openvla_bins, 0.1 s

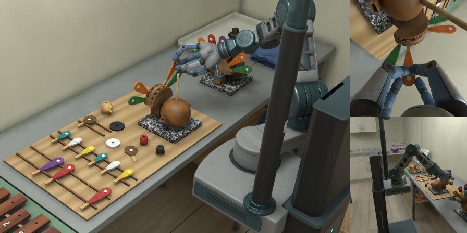R 19 -185 1914, -89 29 34, -40 -85 -33, 23, tips 0 -9 156, 13 0 156, 0 33 157, -32 0 157. Base. Camera 1114, 6 -83 -56

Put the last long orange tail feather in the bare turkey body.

127 129 128 128 128 128 13 128 128 128 128 128 128 128 128 128 128 128 128 128 128 128
